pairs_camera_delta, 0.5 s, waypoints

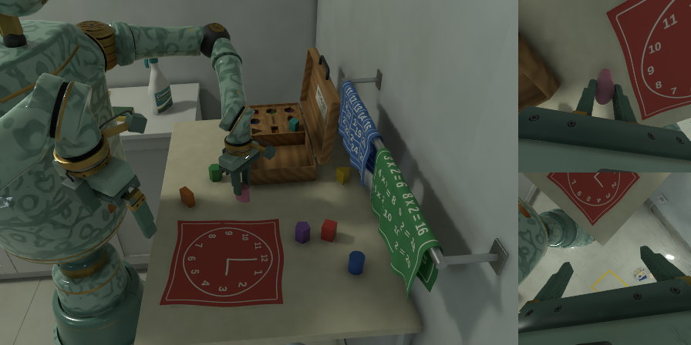R -217 68 678, 12 69 71, 86 29 -42, 110. L -46 39 1158, 4 80 60, -60 50 -63, 27. Base. Camera 805, -4 -80 -60

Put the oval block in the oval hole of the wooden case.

R: position x=+0 y=+0 z=+0 | L: position x=+20 y=-83 z=+15 rotation rx=+0.2 ry=+2.9 rz=+2.5 grip=-5 | base forward=+0 left=+0 turn_left=+0.0
